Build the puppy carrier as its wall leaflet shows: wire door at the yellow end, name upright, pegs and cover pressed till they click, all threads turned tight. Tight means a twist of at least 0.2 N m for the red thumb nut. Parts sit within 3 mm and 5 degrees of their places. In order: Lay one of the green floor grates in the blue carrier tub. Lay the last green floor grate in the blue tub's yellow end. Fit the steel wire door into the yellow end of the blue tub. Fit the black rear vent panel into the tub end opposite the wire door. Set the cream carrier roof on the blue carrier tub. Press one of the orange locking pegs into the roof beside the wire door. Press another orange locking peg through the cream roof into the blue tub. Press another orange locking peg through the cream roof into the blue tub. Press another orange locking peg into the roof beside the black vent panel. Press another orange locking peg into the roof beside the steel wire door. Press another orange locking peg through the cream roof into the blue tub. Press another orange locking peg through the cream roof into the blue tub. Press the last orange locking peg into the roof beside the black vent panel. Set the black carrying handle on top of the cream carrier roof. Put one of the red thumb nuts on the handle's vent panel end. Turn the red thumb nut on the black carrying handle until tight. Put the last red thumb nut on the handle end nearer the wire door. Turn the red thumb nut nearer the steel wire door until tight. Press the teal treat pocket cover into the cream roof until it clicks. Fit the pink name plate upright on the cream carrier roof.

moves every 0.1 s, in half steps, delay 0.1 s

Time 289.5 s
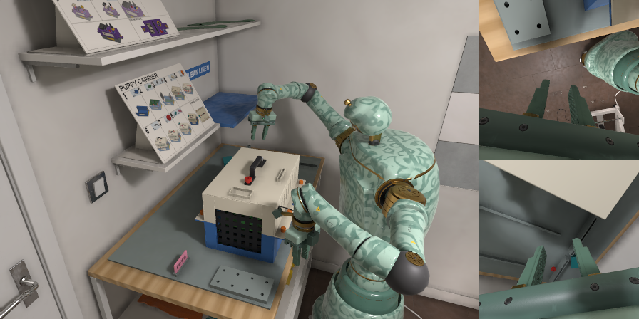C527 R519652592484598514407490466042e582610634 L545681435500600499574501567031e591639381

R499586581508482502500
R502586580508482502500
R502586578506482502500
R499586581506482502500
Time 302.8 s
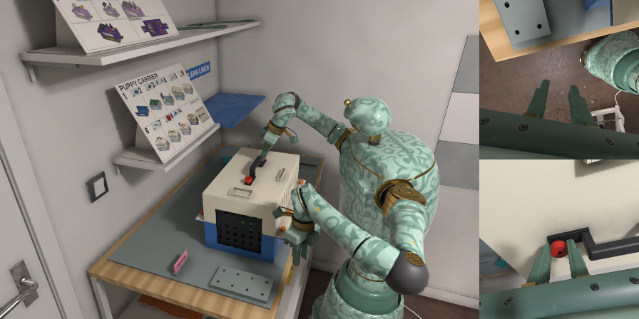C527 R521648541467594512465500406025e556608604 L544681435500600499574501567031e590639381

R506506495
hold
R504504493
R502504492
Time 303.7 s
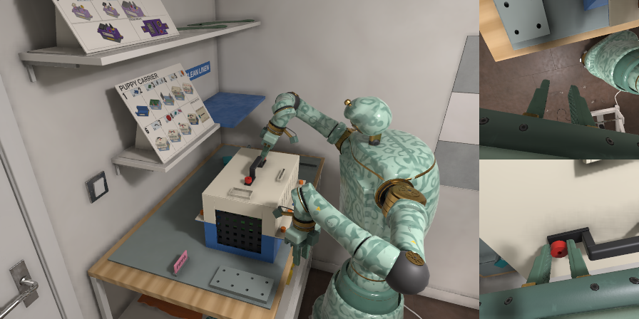C527 R521648541467594512465500406025e555608603 L545681435500600499574501567031e591639381

R495506503
R494506507
hold
R495506509
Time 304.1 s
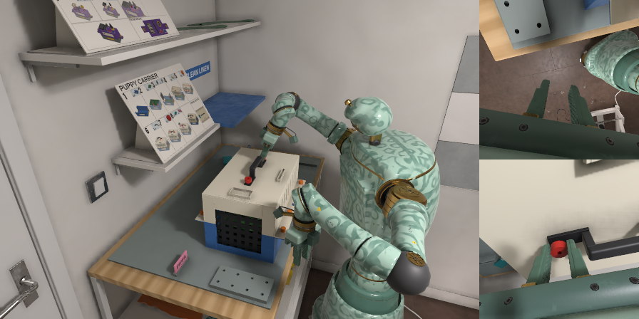C527 R520648541467594512465500406025e555609604 L545681435500600499574501567031e591639381

R499506510
hold
R502508509
R504506509
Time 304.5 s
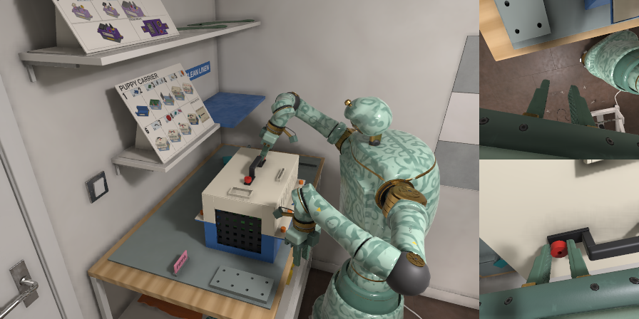C527 R520648541467594512466500406025e556609605 L545681435500600499574501567031e591639381

hold
R507508510
R508506509
R507506506501500498500
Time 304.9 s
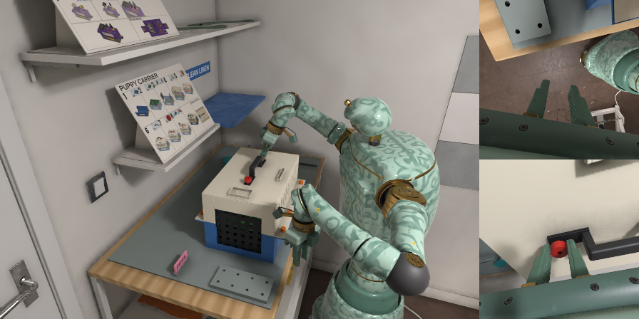C527 R520648541467594512466499406025e556609605 L544682435500600499574501567031e591639381

R503506503501498496500
R502506501
R501506498501498498500
R499506498501498498500
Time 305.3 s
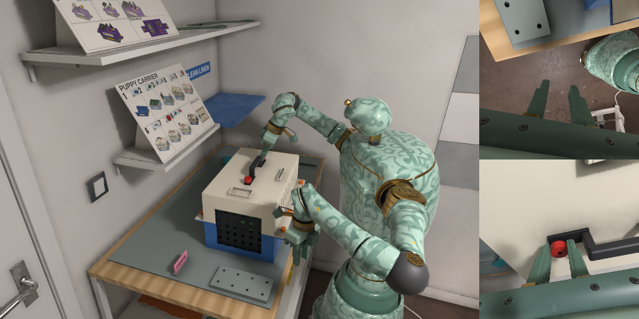C527 R520648541467594511467500406025e556609605 L545681435500600499574501567031e590639381

R497506497
hold
hold
R499506498
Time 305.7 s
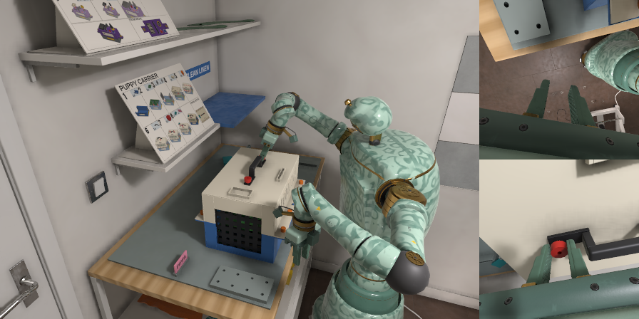C527 R520648541467594511467500406025e556609604 L545681435500600499574501567031e590639381

hold
R501506498
R503506497
R502506494
R504506495
R504506495
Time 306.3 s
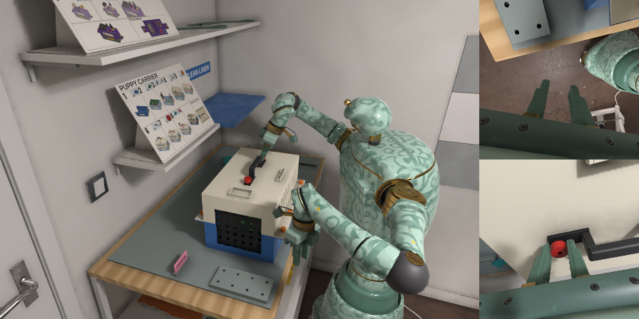C527 R520648541467594511467500406025e555609604 L545681435500600499574501567031e590639381

R504506493
hold
R505504491
R505504489
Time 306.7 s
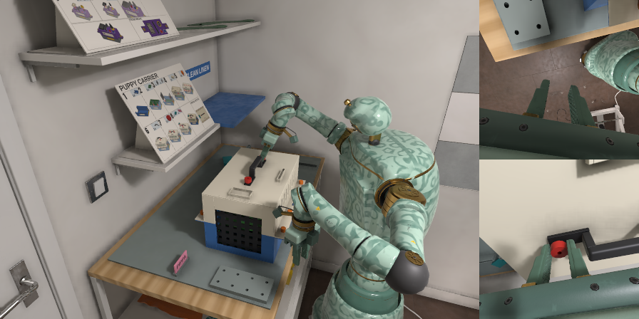C527 R521648541467594512467500406025e555608603 L545681436500600499574501567031e590639381

R501498498500500500500
hold
hold
hold
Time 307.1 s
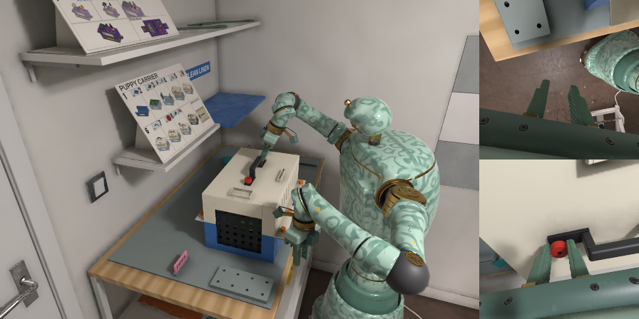C527 R521648541467594512467500406025e555608603 L545681435500600499574501567031e591639381

hold
R499498498500500500510
R499498498500500500509
R501500498
hold
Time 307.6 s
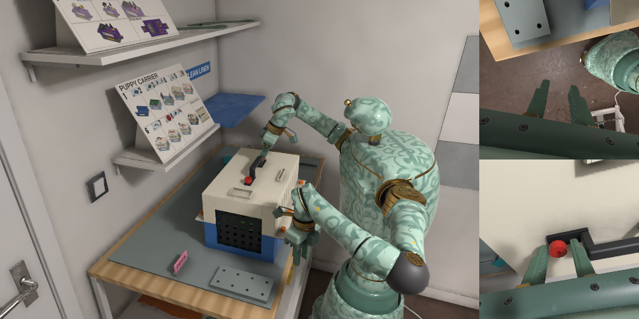C527 R520648540467594512467500406035e555608603 L545681435500600499574501567031e591639381

R502500501500492500500
R500500500504474495500
R500500500505452489500
R501498498508426486500
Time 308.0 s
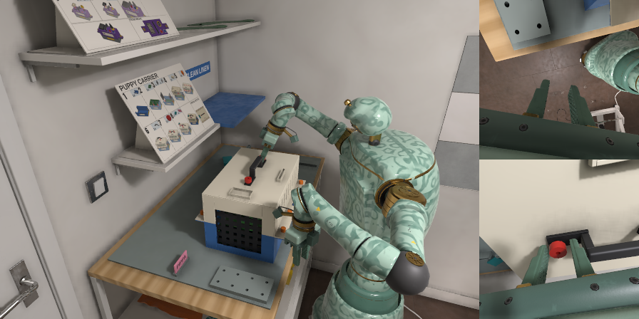C527 R520648540469594509480503402034e556609605 L545681435500600499574501567031e591639381

R501498498509408482500
R500500500510404480500
R502500501512402479500
R502498501512402481500
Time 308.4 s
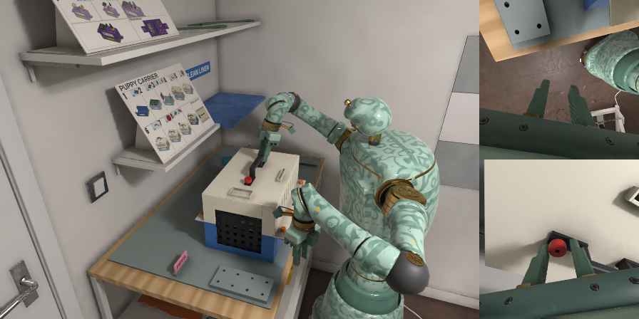C527 R520648540481598498546508412034e557609607 L545681435500600499574501567031e591639381

R502498501510402480500
R503498503510402480500
R503500503511402484500
R502500501506400493500
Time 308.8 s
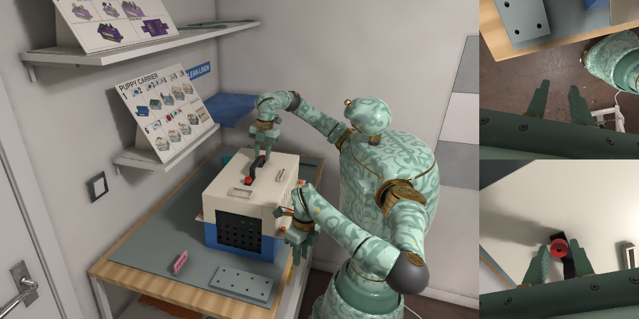C527 R521648540498600499594501467034e556606603 L545681435500600499574501567031e591639381

R502498501501400498500
R501498502500400500500
R500500500499398502500
R500500500499398502500
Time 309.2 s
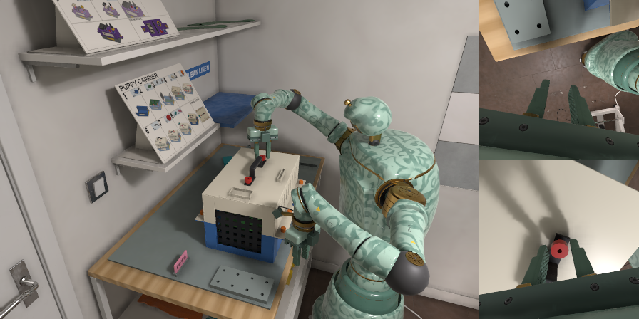C527 R521648541501600500591499542034e557605602 L545681435500600499574501567031e591639381

R502498501502402501500
R502498501502406501500
R502500501500416500500
R500500500500438500500
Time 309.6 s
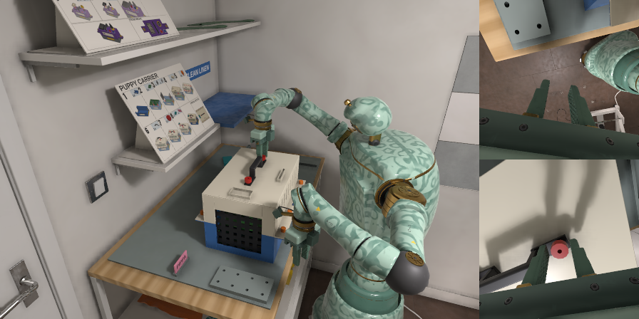C527 R521648541501600500540499591034e558603602 L545681435500600499574501567031e591639381

R500498500499460502500
R502498501499482502500
R502498501500496500500
hold
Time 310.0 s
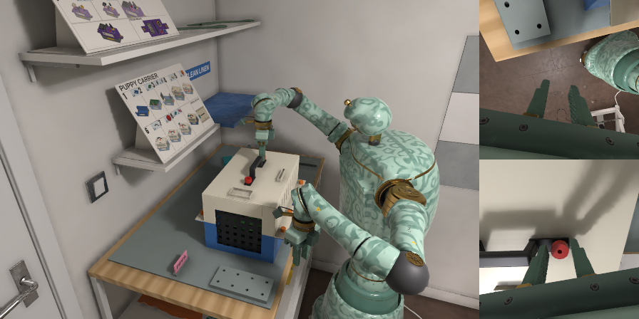C527 R521648541500600500516500599034e558603602 L545681435500600499574501567031e591639381

hold
R502500501500500500486
R504502501
hold
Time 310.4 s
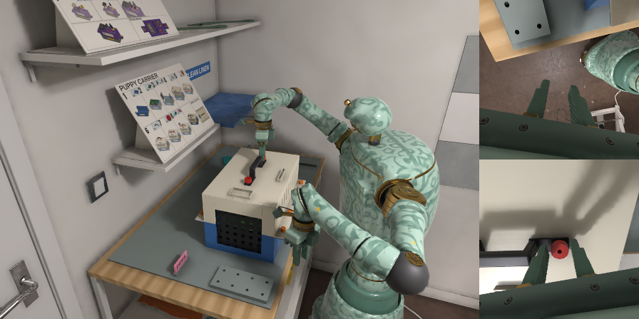C527 R521648541500600500516500599024e558603602 L545681435500600499574501567031e591639381

R502500501500502500500
hold
hold
hold
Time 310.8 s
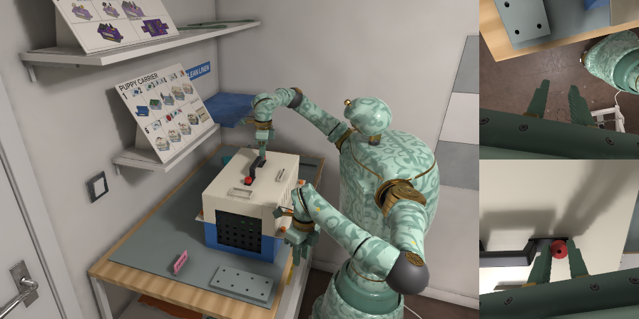C527 R521648541500600500517500599024e558603602 L545681435500600499574501567031e591639381

hold
R502500501500524500500
R502500501500566500500
R502500501500596500500
R502500501500606500500
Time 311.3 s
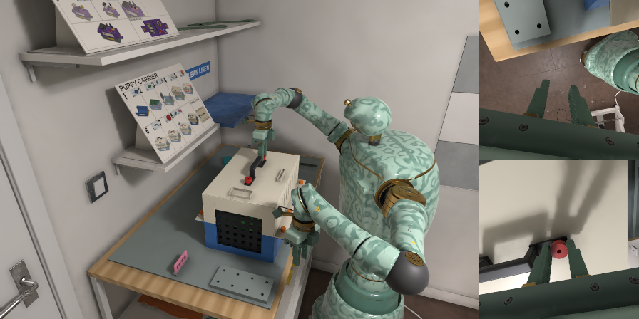C527 R521648541500600500556500583024e558603602 L545681435500600499574501567031e591639381

R502500499498606499500
R502500499498604499500
R502500501499606498500
R502500501501608498500
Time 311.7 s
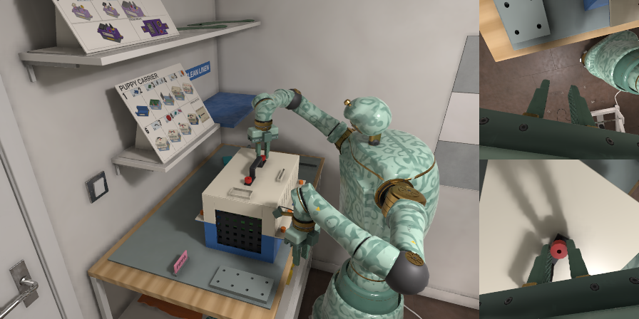C527 R521648541500600500599500517024e557605603 L545681435500600499574501567031e590639381

R502500501500606500500
R500500500500608500500
R500500500500606500500
R500500500500606500500
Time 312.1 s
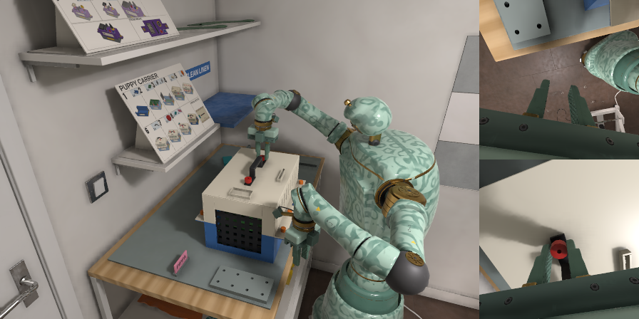C527 R521648541500600500580500440024e556606603 L545681435500600499574501567031e591639381

R500500500500606500500
R500500500500606500500
R500500500500608500500
R500500500500608500500
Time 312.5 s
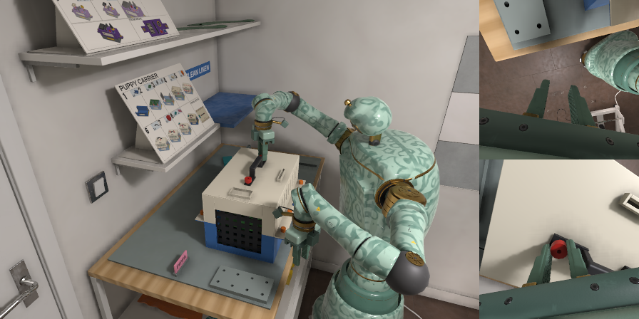C527 R521648541500600501513501401024e555608603 L545681435500600499574501567031e591639381

R500500500500606500500
R500500500500606500500
R500500500500608500500
R502500501500608500500
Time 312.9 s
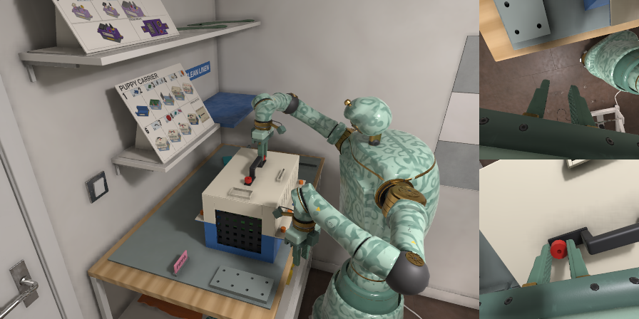C527 R521648541500600501438501422024e554610603 L545681435500600499574501567031e591639381

R501500502498608499500
R501500502498606499500
R501500502500606500500
R502500501500606500500
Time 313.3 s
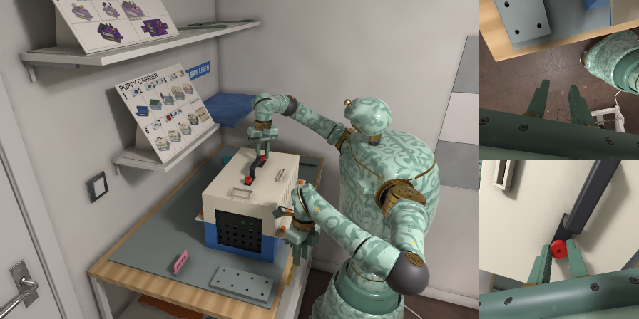C527 R521648541500600500400500491024e553613603 L545681435500600499574501567031e591639381

R502500501501606498500
R502500501501606498500
R502498501500584500500
R502498501498540499500
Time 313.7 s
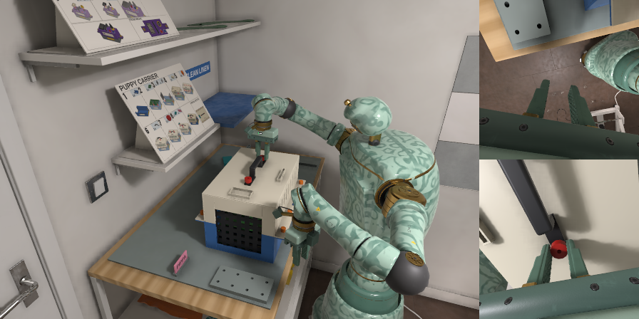C527 R521648541500600501420500560024e551615602 L545681435500600499574501567031e591639381

hold
R502498501500500500500
hold
R502500501500474500510
R502500501500428500500
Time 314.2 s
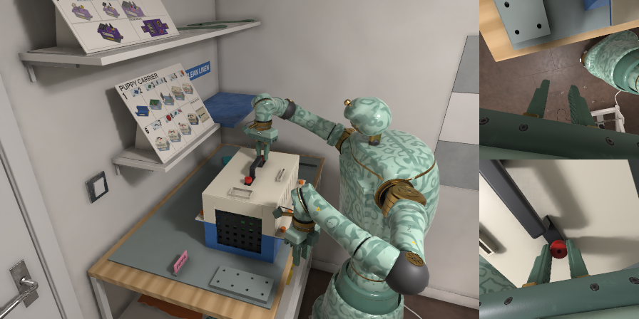C527 R521648541500600500421500562028e551616603 L545681435500600499574501567031e591639381

R502498501499396502500
R500498500499386502500
R500500500501386502500
R502498499501384502500
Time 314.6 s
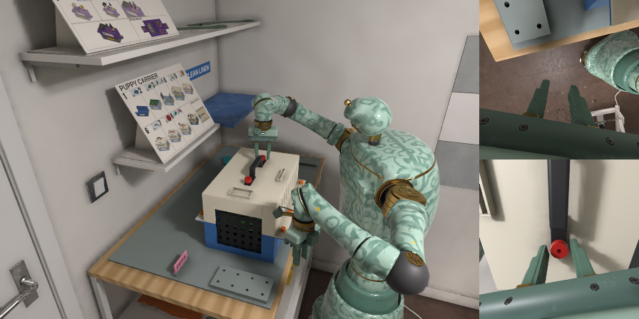C527 R521648541500600500400500490034e553612603 L545681435500600499574501567031e591639381

R502498499500384500500
R502498501500384500500
R502500501500384500500
R500498500499386502500
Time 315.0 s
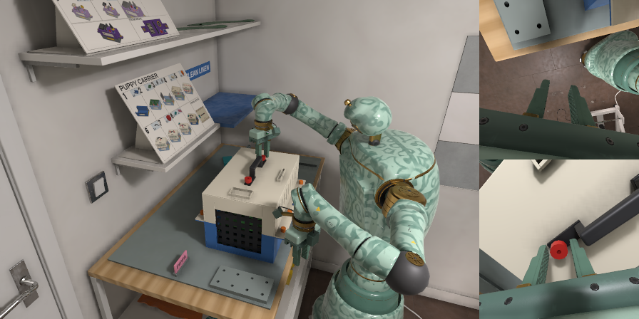C527 R521648541500600500444500417034e555609603 L545681435500600499574501567031e591639381

R500498500499386502500
R502498501499384502500
R502500501501384502500
R502500501502384501500
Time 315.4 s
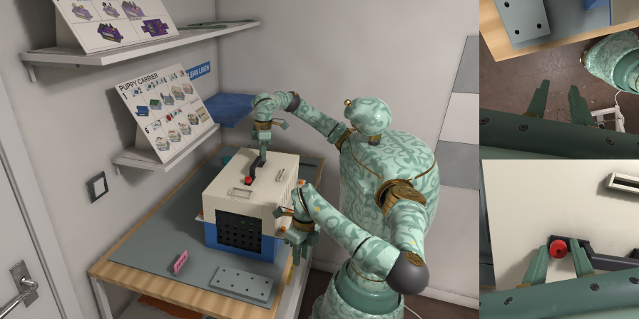C527 R521648541500600500527500404034e556607603 L545681435500600499574501567031e591639381

R500498500500386500500
R501498498500384500500
R502500501500384500500
R502500501500384500500
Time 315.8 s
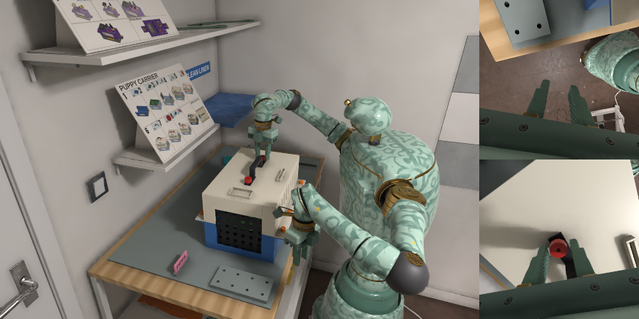C527 R521648541500600500591500459034e557605602 L545681435500600499574501567031e591639381

R500498500499386502500
R502498501499384502500
R502500501500386500500
R500500500500384500500
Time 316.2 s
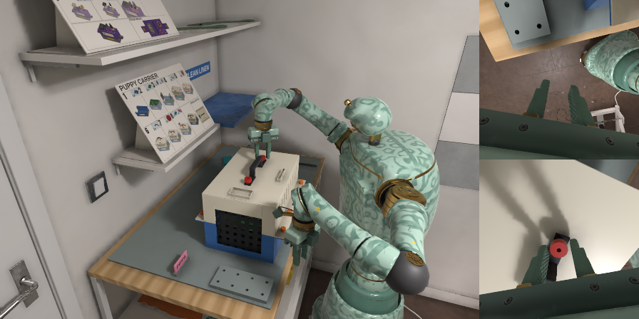C527 R521648541500600500590500544034e558603602 L545681435500600499574501567031e591639381

R500498500500386500500
R502498501499386502500
R502498499499412502486
R502500501502458501500
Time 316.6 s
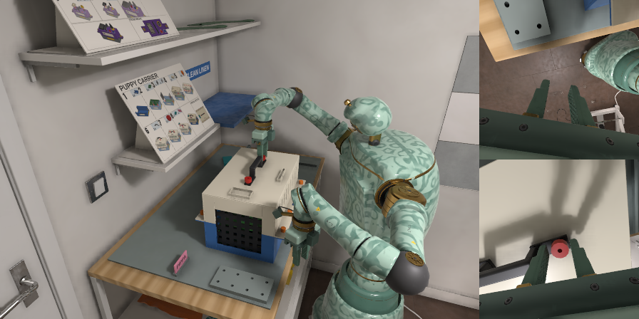C527 R521648541500600500527500596029e559602602 L545681435500600499574501567031e591639381

hold
hold
R500500500500526500494
R500500500500572500500
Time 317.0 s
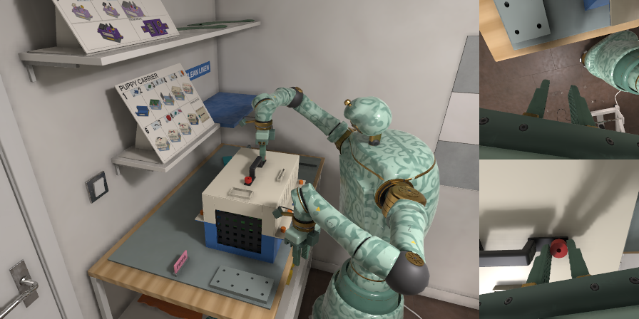C527 R521648541500600500519500598025e559602602 L545681435500600499574501567031e591639381

R500500500500604500500
R500500500500616500500
R502500501498616499500
R502500501498616499500
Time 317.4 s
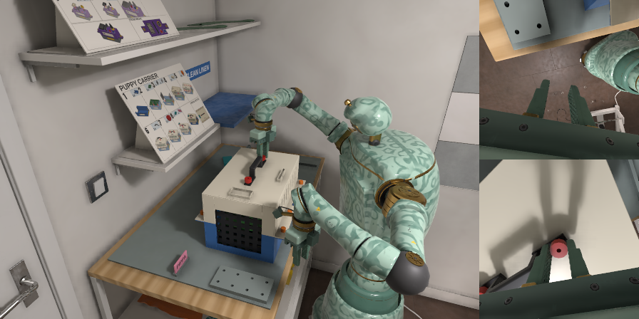C527 R521648540500600500582500558025e558603602 L545681435500600499574501567031e591639381

R502500501499616498500
R502500501501616498500
R502500501501616498500
R502500501500614500500
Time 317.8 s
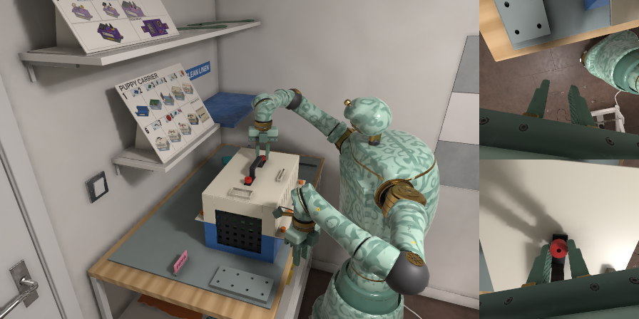C527 R521648540500600500597500474025e557605602 L545681435500600499574501567031e591639381

R504500501498616499500
R504500501499616498500
R502500501499614498500
R502500501499616498500e491516502
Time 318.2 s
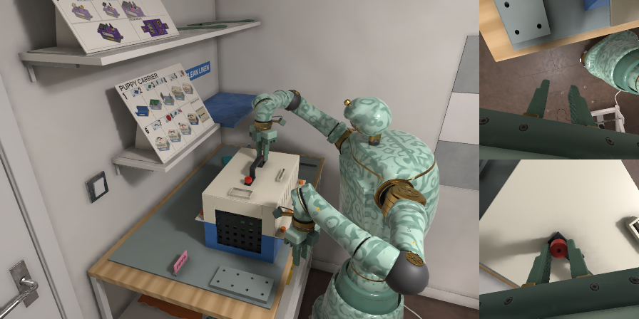C527 R521649541500600500543500410025e556606603 L545681435500600499574501567031e591639381

R504500501498616499500
R504500501498614499500
R502500501499614498500
R502500499499616498500
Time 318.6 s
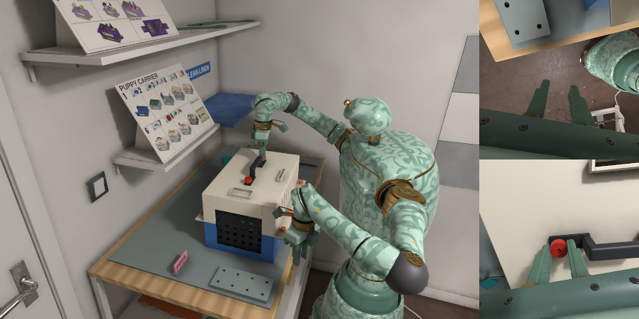C527 R521649541499600500459500409025e555609603 L545681435500600499574501567031e590639381

R502500499500616500500
R502500499500616500500
R502500499498616499500
R502500499498616499500
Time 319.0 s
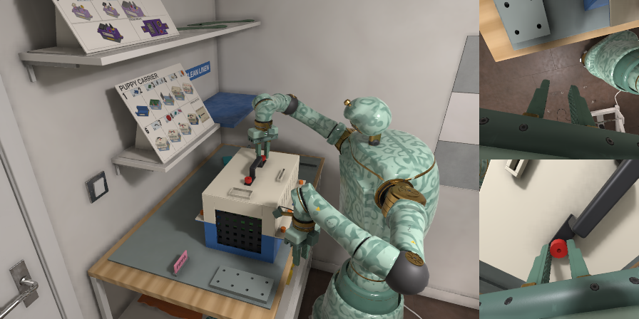C527 R521649541499600501404500474025e553612603 L545681435500600499574501567031e590639381

R500500500499616498500
R500500500499616498500
R500500500498590499500
R501500498500542500500
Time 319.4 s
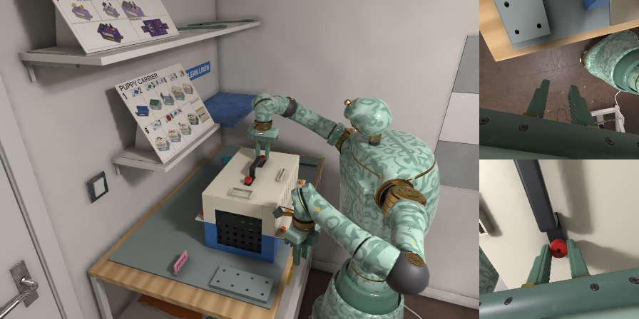C527 R521649541500600501416500555025e552615603 L545681435500600499574501567031e591639381

hold
hold
R500500500498452499510e498502499
R498500499498402501509
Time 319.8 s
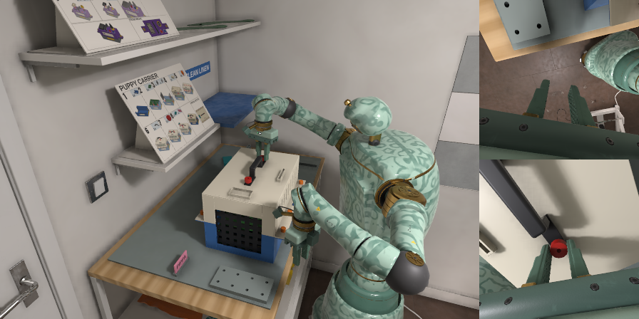C527 R521649541500600501420500560027e552615603 L545681435500600499574501567031e591639381

R500498500498384501500
R502498501500384500500
R502498501502386501500
R502498501499384502500
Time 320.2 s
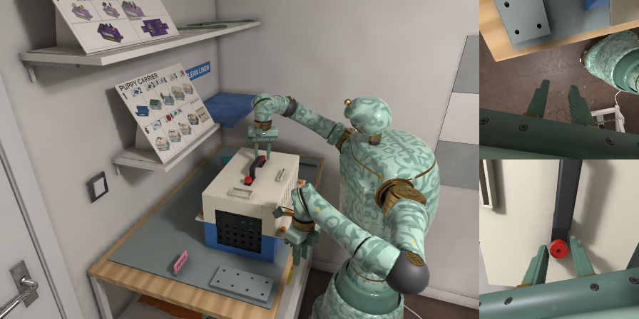C527 R521649541501600500402501479034e553612603 L545681435500600499574501567031e591639381

R502500501499386502500
R502498501499386502500
R500498500502384501500
R500498500502384501500
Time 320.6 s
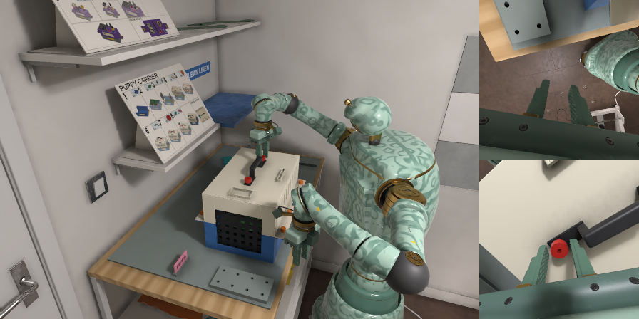C527 R521649541500600500444500417034e554610603 L545681435500600499574501567031e591639381

R502500501500384500500
R502500501500384500500
R502498501499386502500
R500498500499386502500
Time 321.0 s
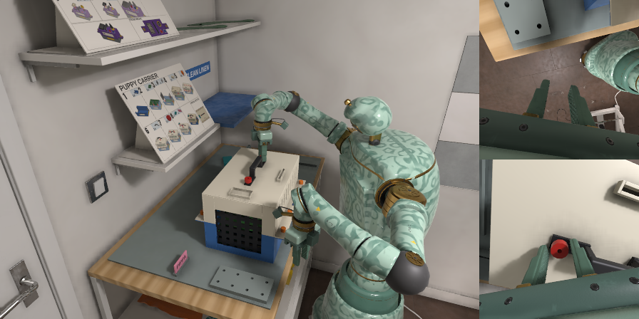C527 R521649541501600501538500407034e556606603 L545681435500600499574501567031e591639381

R500498500500384500500
R502500501500384500500
R502500499499384502500
R502498501499382502500
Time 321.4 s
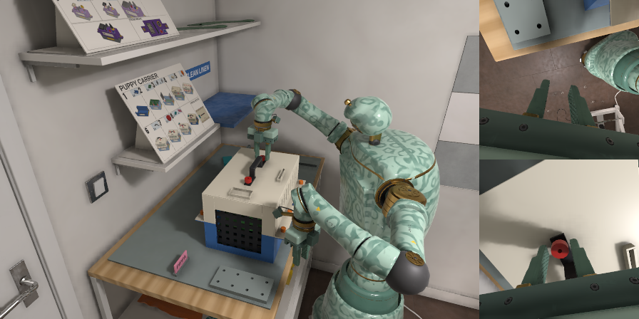C527 R521649541500600501591500459034e557605602 L545681435500600499574501567031e591639381

R500498500500384500500
R500500500500384500500
R500500500500386500500
R502498501501386502500
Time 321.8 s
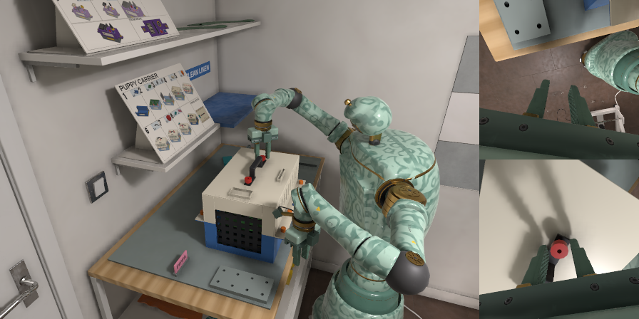C527 R521649541500600500584500554034e558603602 L545681435500600499574501567031e591639381

R502498501501386502500
R502498501500394500486
R501500498500434500500
R500500500500476500500
